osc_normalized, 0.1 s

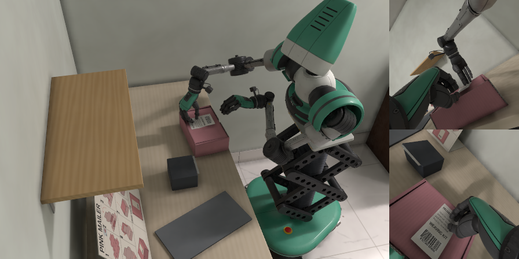R 527 -165 98, -28 4 -96, 92 30 -26, 11, tips 15 34 124, 21 60 126, 4 60 125, -12 61 122, -28 62 109. L 378 -179 106, 82 8 -56, -56 -6 -83, 5, tips 15 -39 123, 21 -59 125, 4 -58 125, -12 -60 122, -27 -62 109. Base. Camera 830 1180 1285, -16 -72 -67, -98 22 0

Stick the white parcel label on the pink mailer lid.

[0.000, 0.000, 0.000, 0.000, 0.000, 0.000, 0.63, 0.000, 0.000, 0.000, 0.000, 0.000, 0.000, 0.000, 0.000, 0.000, 0.000, 0.000, 0.000, 0.000, 0.000, 0.000, 0.006, 0.002, -0.078, 0.000, 0.000, 0.000, 0.79, 0.000, 0.000, 0.000, 0.000, 0.000, 0.000, 0.000, -0.008, 0.002, 0.000, 0.000, 0.000, 0.000, 0.000, 0.000, 0.000, 0.000, 0.000]
